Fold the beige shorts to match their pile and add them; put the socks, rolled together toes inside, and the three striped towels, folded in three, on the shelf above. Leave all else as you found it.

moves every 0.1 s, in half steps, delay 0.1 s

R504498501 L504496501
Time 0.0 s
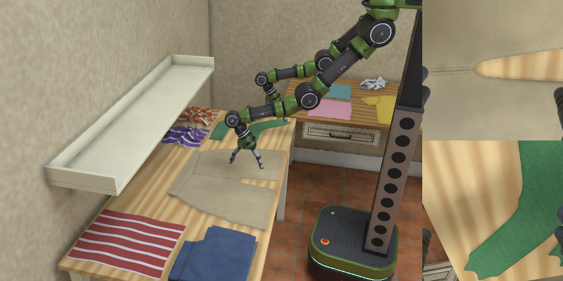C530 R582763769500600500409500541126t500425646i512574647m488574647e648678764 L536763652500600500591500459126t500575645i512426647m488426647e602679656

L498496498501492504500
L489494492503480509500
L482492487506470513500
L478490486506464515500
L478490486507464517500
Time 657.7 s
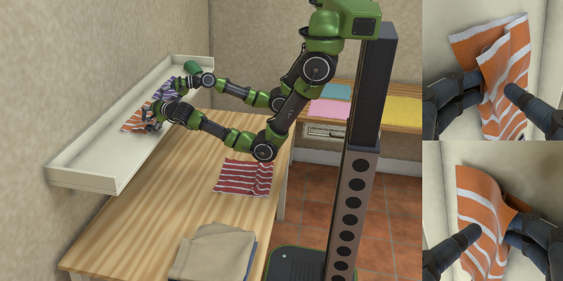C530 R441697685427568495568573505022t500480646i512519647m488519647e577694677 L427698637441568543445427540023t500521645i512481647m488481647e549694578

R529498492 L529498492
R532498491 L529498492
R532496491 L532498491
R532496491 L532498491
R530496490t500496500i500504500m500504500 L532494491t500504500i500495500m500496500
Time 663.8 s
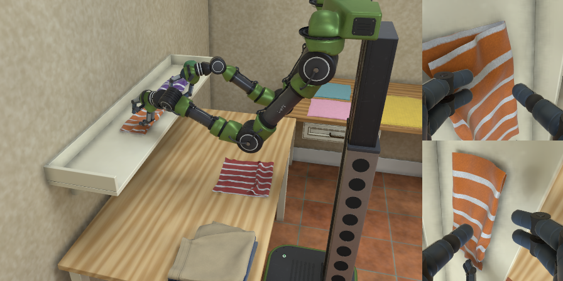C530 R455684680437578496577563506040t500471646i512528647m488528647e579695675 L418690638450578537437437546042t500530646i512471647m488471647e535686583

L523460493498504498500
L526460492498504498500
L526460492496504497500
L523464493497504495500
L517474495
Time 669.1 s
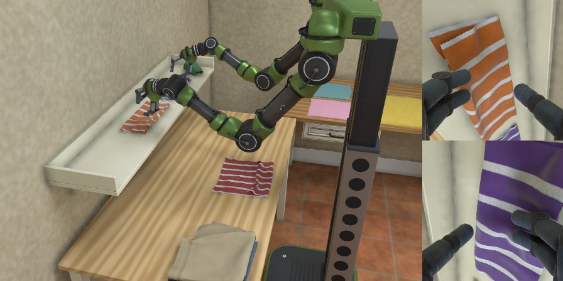C530 R452688757442581502581558499040t500471646i512528647m488528647e566679708 L425678637453580537437440549045t500531645i512470647m488470647e534685582

R502512498500500502500
R502510498
R502512498
R503510496
R503512496
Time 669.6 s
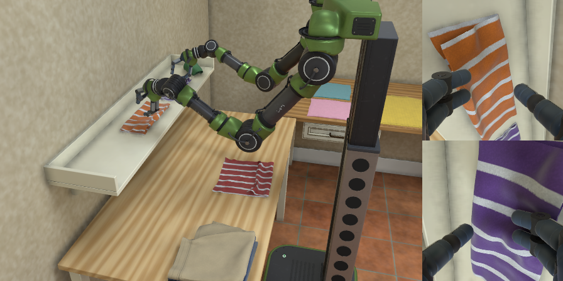C530 R452691757441581501581559498040t500471646i512528647m488528647e567680707 L425678637453580537437440549045t500531645i512470647m488470647e534685582

R502510498
R502512498
R502512498
R502512498
R502512498
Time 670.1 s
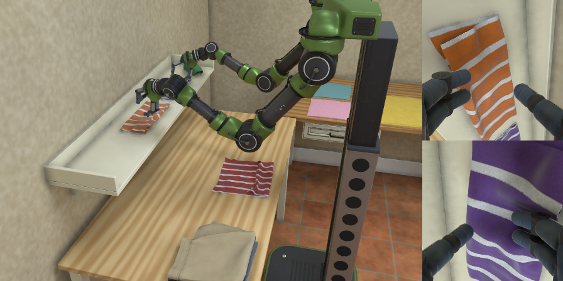C530 R452695757441581501581559498040t500471646i512528647m488528647e567680707 L425678637453580537437440549045t500531645i512470647m488470647e534685582

R503512496
R503508496
R503504496
hold
hold
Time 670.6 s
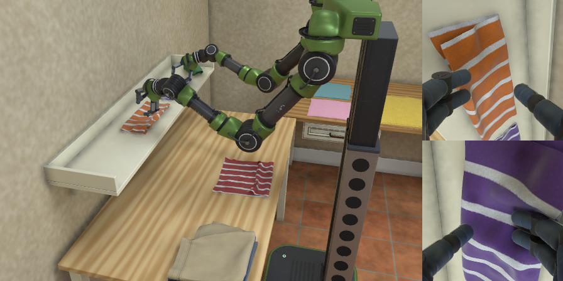C530 R452697757441581501581559498040t500471646i512528647m488528647e568681706 L425678637453580537437440549045t500531645i512470647m488470647e534685582

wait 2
R502480498
R502464498
R502450498
R505448497
R513452494500498500500
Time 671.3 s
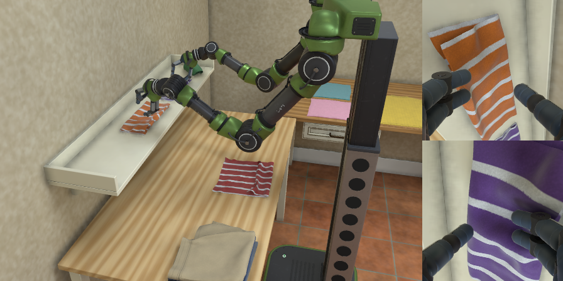C530 R452692757441581501581559498040t500471646i512528646m488528647e567680707 L425679637453580537437440549045t500531645i512470647m488470647e534685583

R520456491
R526462490
R526464490
R526464490
R524466490
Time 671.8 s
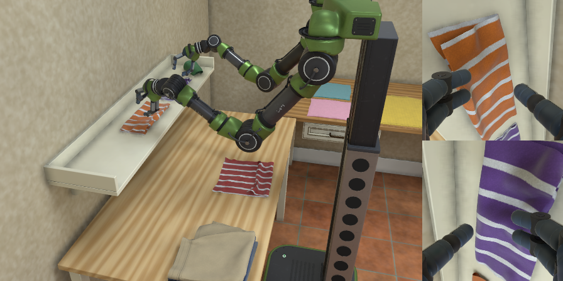C530 R456682756441581501581559499040t500471646i512528646m488528647e568681707 L425678637453580537437440549045t500531645i512470647m488470647e534685582

R517476493
hold
hold
hold
hold
hold
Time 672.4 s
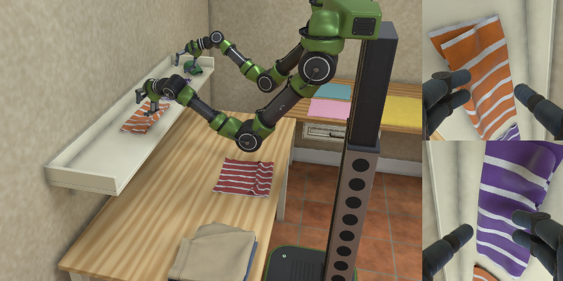C530 R458679755441581501581559499040t500471646i512528646m488528647e568681707 L425679637453580537437440549045t500531645i512470647m488470647e534685582

B497498500
B487491500
B475483501
R516494502 B464475501
B457470501
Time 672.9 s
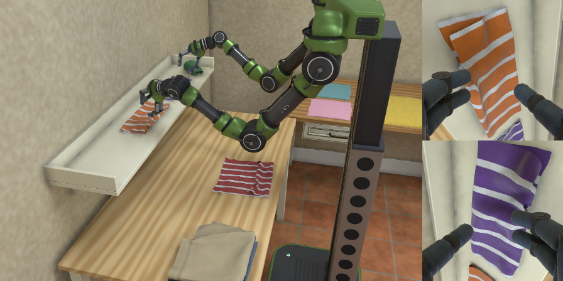C530 R465679756442581501581558499040t500471646i512528646m488528647e575681709 L431680638454581537436441549045t500531645i512470647m488470647e541685584

L515492506500500502500 B455469500
B459472500
B468478501
B479486501
hold
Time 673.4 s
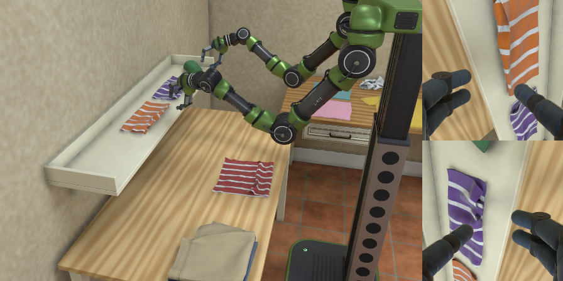C530 R493678766441580500580559499040t500471646i512528646m488528647e601681718 L460678648453580537437440549045t500531645i512470647m488470647e568685593

hold
hold
hold
hold
hold
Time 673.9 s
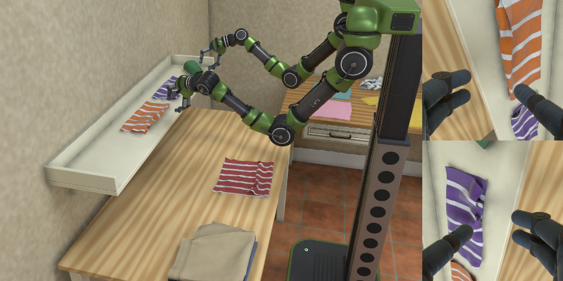C530 R491679765441581501581559499040t500471646i512528646m488528647e602681718 L457679647453580537436440549045t500531645i512470647m488470647e568685593

hold
hold
hold
hold
hold
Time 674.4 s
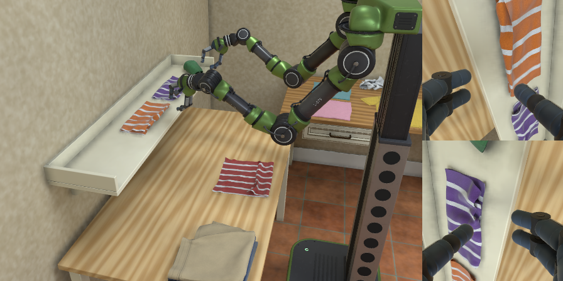C530 R492679766441581500581559499040t500471646i512528646m488528647e602681718 L458679648453580537437440549045t500531645i512470647m488470647e568685594

hold
R519506467503498496500t500495500i500505500m500505500 L526506492494500499500t500505500i500495500m500495500
R532518436505496491500t500490500i500510500m500510500 L545518485488500496500t500508500i500492500m500492500
R540526413508494487500 L558526479485500494500i500493500m500493500
R541526407510494485500 L560528477485500494500
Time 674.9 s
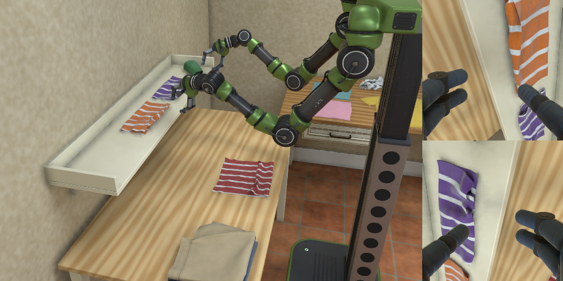C530 R495681759444583501583556502052t500465646i512534647m488534647e603683715 L463681646454582533436443552055t500537646i512465647m488464647e570687593

R541526407510494485500 L560528477483500493500
R541528407510494485500 L560528477483500493500
R540528409508494485500 L560528479483500493500
R540528409508494485500 L560530479483500491500
R540528409508494485500 L560528479483500491500
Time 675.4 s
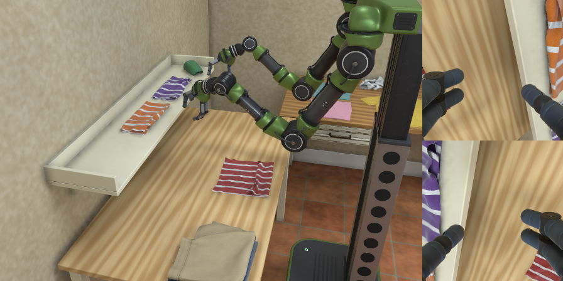C530 R505688737454589506589545510059t500461646i512537646m488537647e612692702 L477688641459589521433455559060t500539645i512462646m488462647e581693591

R542528409508492485500 L560528477485500494500
R542528409508494485500 L560528477485502494500
R542530411508494485500 L560530479485502494500
R544540422504496484500 L561540485487500490500
R549552435500496486500 L564552490492500489500
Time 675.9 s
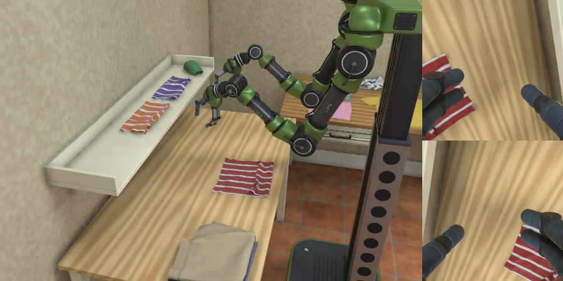C530 R513695719463592510592535516059t500461646i512537646m488537647e618696694 L489695636463592512432464564060t500539645i512462646m488462647e588696590

R553560443498498488500 L566560494494500487500
R553562445496498487500 L567562496496502487500
R553562447496500487500 L567562496496502487500
R553564447496500487500 L568564494496502487500
R553564445496500487500 L568564494496500487500
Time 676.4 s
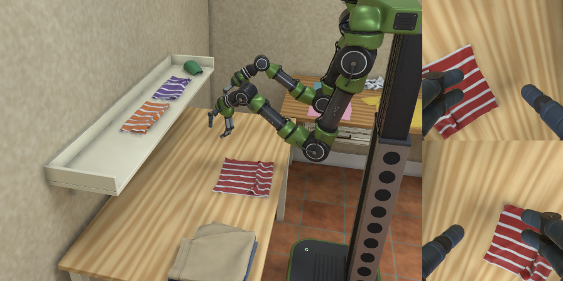C530 R526710705473596508595525517059t500461646i512537646m488537647e632701686 L505710635473596508429475566060t500539645i512462646m488462647e602700585

R553562445496498487500 L567564496496500487500
R553562445496498487500 L565562496496500487500
R553562447496498487500 L565562496496502487500
R553564447496500487500 L566564494496502487500
R553564447498500488500 L566564494498500488500
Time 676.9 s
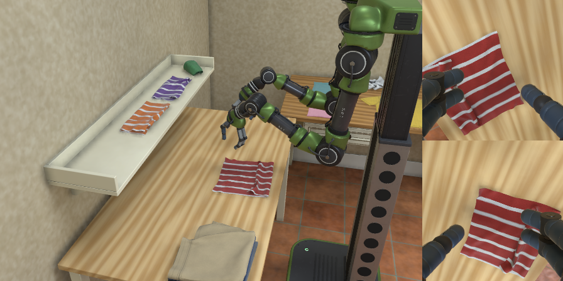C530 R536723694482598505597517517059t500461646i512537646m488537647e642702683 L519723634482598505427483567060t500539645i512462646m488462647e611702581

R549566455498498488500 L561566495498500488500
R546568465496498489500 L555568496498502488500
R543570470496498489500 L551570496496502489500
R543572472496498489500 L551572496496502489500
R543572472498498490500 L551572496498502490500
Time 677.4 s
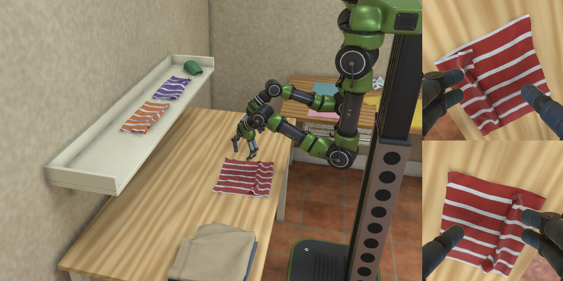C530 R548740685492600502598508518059t500461646i512537646m488537647e654702682 L533740633492600502427492568060t500539645i512462646m488462647e622702575

R545572472498498490500 L551572496498502490500
R545572472498500490500 L549572495498500490500
R542566474498500490500 L547568495498500490500
R529546482497500493500 L533546497
hold
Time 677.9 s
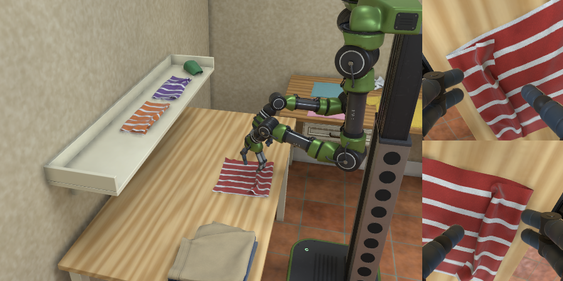C530 R556754679499600501598501519059t500461646i512537646m488537647e660702682 L542754632499600500427499568060t500539645i512462646m488462647e627702571

R505506497
hold
hold
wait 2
R502498502
R504498503
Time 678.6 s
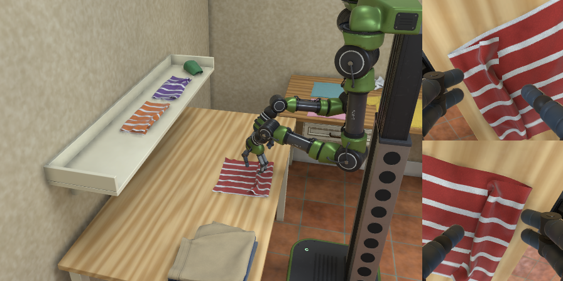C530 R557756679500600500598500519059t500461646i512537646m488537647e661702682 L543756632500600500427500568060t500539645i512462646m488462647e628702571

hold
hold
hold
R500520498500500498500t500502500i500499500m500498500 L506520499498500500500t500498500i500502500m500502500
R500542498t500509498i500493499m500493499 L510542498t500490498i500508499m500508499
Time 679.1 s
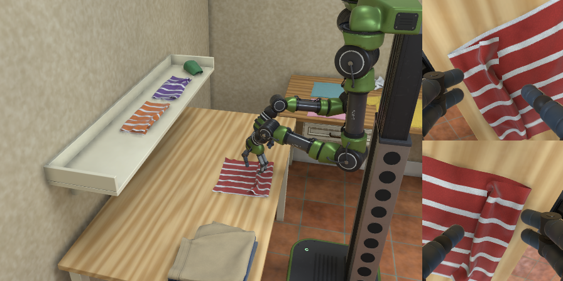C530 R557757679500600500598500519059t500461646i512537646m488537647e661702682 L543757632500600500427500568060t500539645i512462646m488462647e628702571

R501558496500502498500t500503500i500498500m500498500 L515558496498502498500t500497500i500502500m500502500
R501560496500502498500t500510498i500492499m500492499 L515560496498502498500t500489498i500509499m500509499
R501560496502502498500t500498501i500500501m500501501 L514560498496500497500t500502501i500499501m500499501
R500560498502502498500t500499500m500500501 L514560498t500501500i500500501m500500501
R502558498500500498500t500497501m500502500 L510560498t500504501m500498500
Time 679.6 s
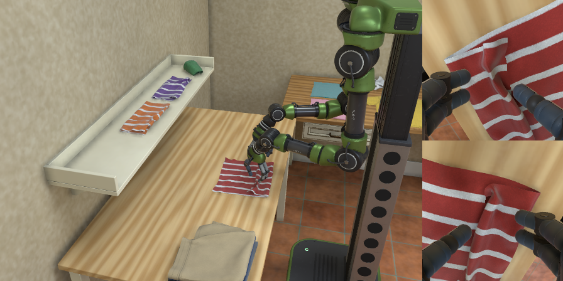C530 R557769678502600501598498518047t500468645i512532646m488532647e659702683 L546769631502600498427503568046t500532645i512468646m488468647e628702570

R502558498 L509558497
R502556498500500500500 L504556499
R502554500 L504552499
R502536500 L504536499
hold
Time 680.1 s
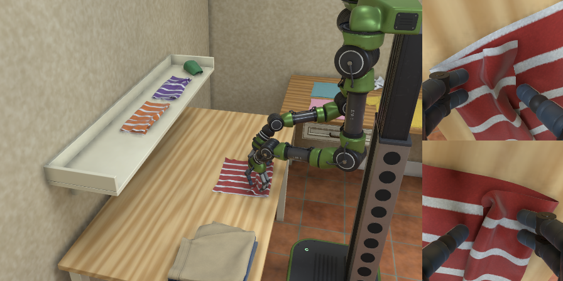C530 R557782678503600501598497518050t500466645i512533647m488533646e656702683 L547782631502600498427503568050t500534645i512467647m488467646e626702571

hold
hold
R502500498t500502500i500497500m500497500 L502500500t500497500i500503499m500502500
R500502500t500504499i500496499 L500502500t500496499i500504499m500503500
Rt500503500i500496500 Lt500497500i500504500
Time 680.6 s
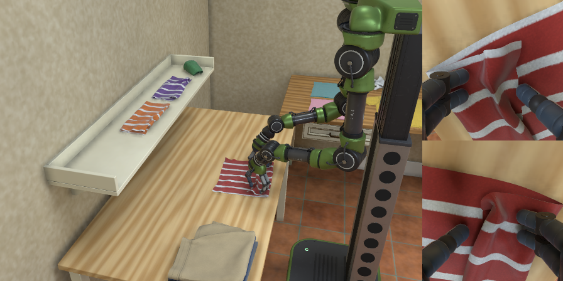C530 R557783678503600501598497517048t500467645i512532647m488532646e656702683 L547783631502600498427503568048t500533645i512468647m488468646e626702571

R500502500t500505499i500496499m500496499 L500502500t500495500i500504500m500504500
Rt500513497i500489498m500490498 Lt500487497i500510498m500510498
Rt500502500i500498500m500498500 Lt500498500i500502500m500502500
Rt500506499i500494499m500495500 Lt500495499i500505499m500505499
Rt500497502i500501501m500502501 Lt500492499i500508499m500507499
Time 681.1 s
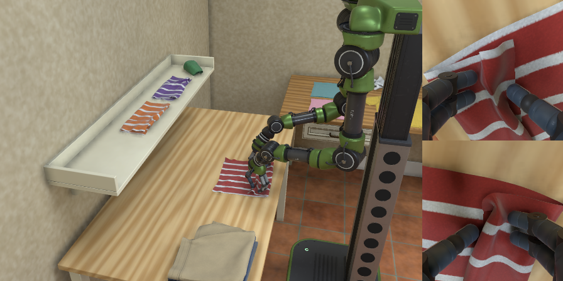C530 R557784678503600501598497517032t500476644i512524646m488525646e655702682 L547783631502600498427503568032t500524644i512476646m488475646e626702572

Rt500500502i500499501m500498501 Lt500490497i500509498m500509498
Rt500501500i500499500m500498500 Lt500486495i500512497m500512497
Rt500510497i500492498m500492498 Lt500507503i500495502m500497502
Rt500515495i500488497m500488497 Lt500510504
Rt500510497i500492498m500492498
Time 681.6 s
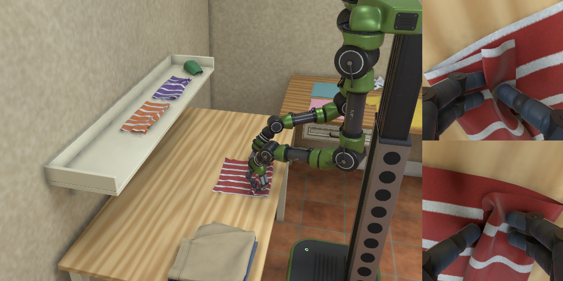C530 R557784678503600501598497517022t500481643i512520645m488520645e655702682 L547784631502600498427503568017t500517643i512483645m488482645e626702572

Rt500503500i500497500m500497500
Rt500498502i500500501 Li500499500
Rt500496503i500502502m500502502
Ri500501501
Lt500501501
Lt500502501
Rt500499501i500500501 Lt500501500
Ri500501501 L502502500t500501500
hold
L502502500
L502502498
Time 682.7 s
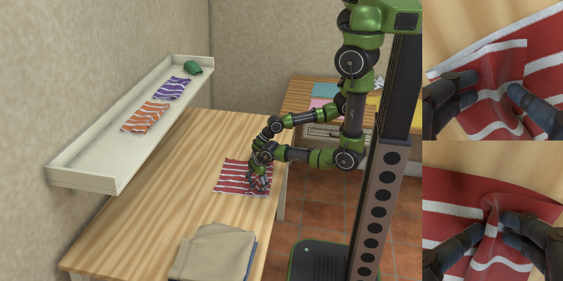C530 R557784678503600501598497517017t500483645i512516647m488517646e655702683 L547784631501600498427502568029t500524645i512477647m488478647e626702572

L502504498
Lt500499500i500501500m500501500
Lt500494499i500505499m500505499
L502502498t500489496i500509497m500509497
Lt500487496i500511497m500511497
L502502498t500486495i500512497m500511497
Lt500491497i500508498
L502502500t500496499i500505499
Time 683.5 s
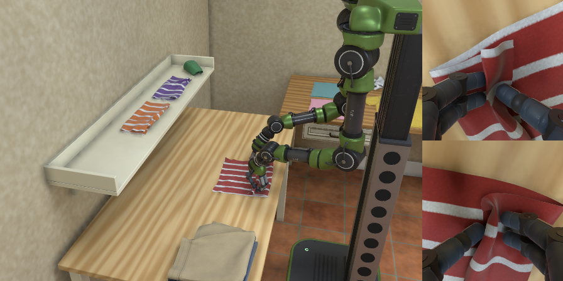C530 R557784678503600501598497517017t500483645i512516647m488517646e655702683 L547784631502600498427503568005t500510641i512488644m488488644e626702572

L502502500t500501502i500500501m500501501
L502504500t500504503i500498502m500498502
Lt500505503i500497502m500497502
Lt500505503i500497502m500497502
Li500497502
L502504498i500497502m500497502
L502502498t500505503i500496502m500496502
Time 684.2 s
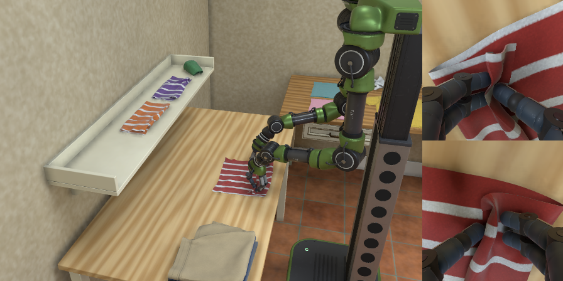C530 R557784678503600501598497517017t500483645i512516647m488517646e655702682 L547784631501600498427502568002t500509643i512490645m488490645e626702572

Lm500497502
Lt500501501i500500501m500500501
Lt500496499i500504499m500504499
Lt500491496i500508497m500508497
L502502498t500485493i500513495m500512495
Lt500483490i500515493m500515493
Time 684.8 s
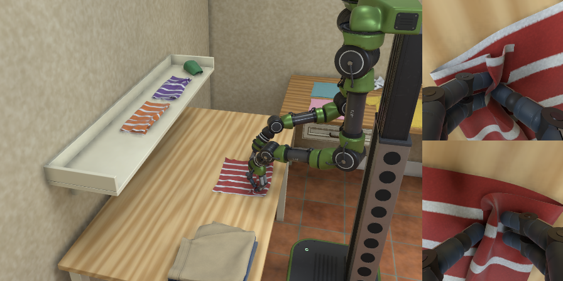C530 R557784678503600501598497517017t500483645i512516647m488517646e655702683 L547784631502600498427503568000t500506642i512493644m488493644e626702572

hold
L502502500t500483491
hold
L502502500
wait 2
Rt500502499i500498499m500499500
Rt500505498i500496499m500496499
Rt500510496i500492497m500492498
Rt500516493i500487495m500487495
Rt500520490i500483493m500484493
Rm500487495
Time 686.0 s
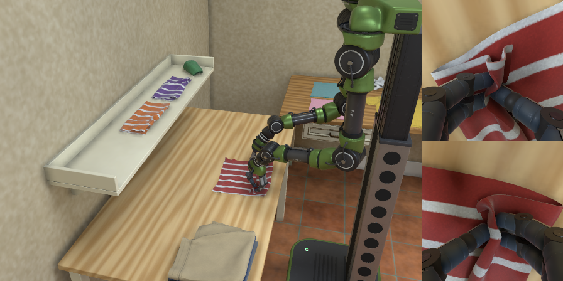C530 R557784678503600501598497517000t500493642i512509644m488510644e655702682 L547784631502600498427503568000t500506642i512493644m488493644e626702572

Ri500488495m500488495
Rm500488495
Rt500514493m500488495
hold
Ri500488495
Rm500487495
hold
Rt500515492
Ri500487494m500487494
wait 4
R500502500
hold
hold
hold
R502484500500500502500 L502484498502500500500
R504466499499498504500 L502466498
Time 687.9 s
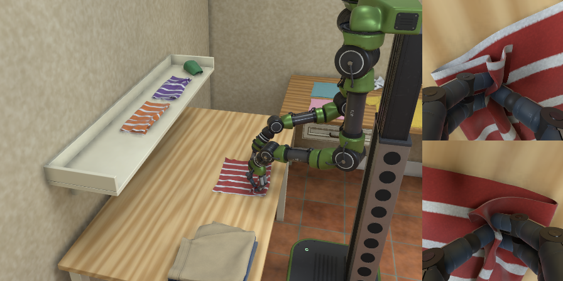C530 R557783678503600501598497518000t500495641i512506644m488508644e655702682 L547784631502600498427503568000t500506642i512493644m488493644e626702572

R504454499 L500452498504500503500
R504452499499498504500 L502448500
R504452499 L502450500
R506454499500498502500 L500452500502502502500
R504454499500496500500 L498456500
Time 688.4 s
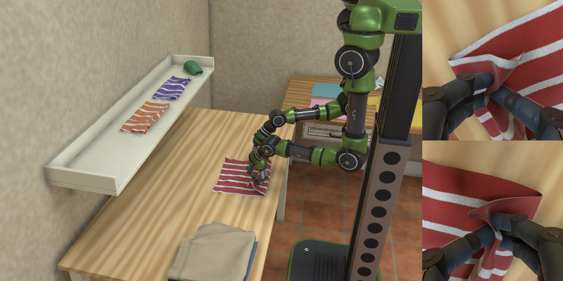C530 R557774678500600500598500519000t500495641i512506644m488508644e659702683 L547774631500600500427500568000t500505642i512493644m488493644e628702570

R504454499 L498456500500502500500
R504454499 L498454500
R505456497500498500500 L500454500500502500500
R505456497 L500454500500502500500
R505456497500498500500 L500456500500504500500
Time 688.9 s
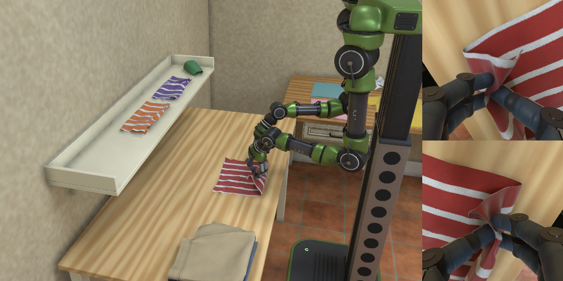C530 R558764678500600500598500521000t500495641i512506644m488508644e661702683 L546764631500600500428500570000t500505642i512493644m488493644e629702569

R504454499498498500500 L500454500
R504456499 L500458500
R504470499500498500500 L500470500
hold
hold
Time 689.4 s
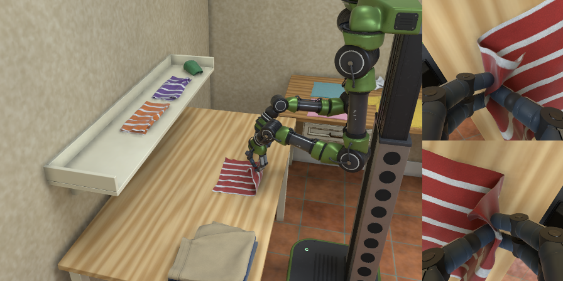C530 R558755677500600500597500522000t500495641i512506644m488508644e662701683 L546756631500600500429500571000t500505642i512493644m488493644e629702569

hold
hold
hold
hold
R502498500 L502500500
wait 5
R502496498 L502494498
R502476498 L502476498500502500500
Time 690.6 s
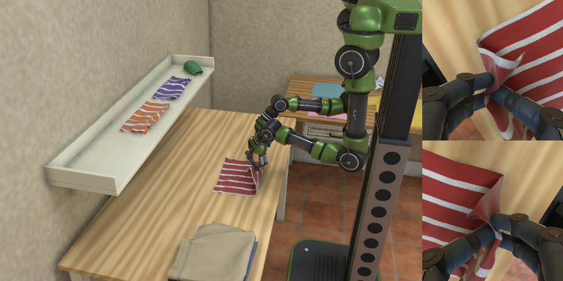C530 R558755677500600500597500522000t500495641i512506644m488508644e662701683 L546756631500600500429500571000t500505642i512493644m488493644e629702569

R504454499500498500500 L502452498500504500500
R504436499500496500500 L502438498
R505432497 L502432498500504500500
R505432497500496500500 L502432498
R505432497 L502430498500504500500
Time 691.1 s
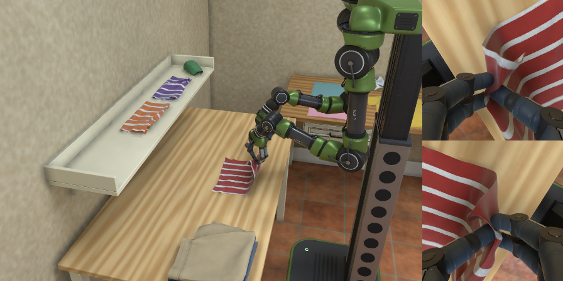C530 R559743677500600500597500524000t500495641i512506644m488508644e661702683 L546743631500600500431500572000t500505642i512493644m488493644e628702570

R504432499500496500500 L503430496
R504432499 L503430496500504500500
R505432497500496500500 L502430498
R505432497 L504432499498504500500
R505434497500496498500 L504434499498504500500
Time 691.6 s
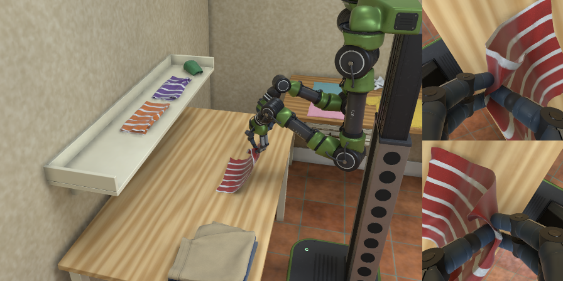C530 R559729676499600500596500527000t500495641i512506644m488508644e658702683 L546729631500600500433499574000t500505642i512493644m488493644e626702572

R507436497498496498500 L504434499500504500500
R507436497498496500500 L507434497500504498500
R506436499500496500500 L507436497500504498500
R507434497500496500500 L507436497500506500500
R505434497500496500500 L505436497
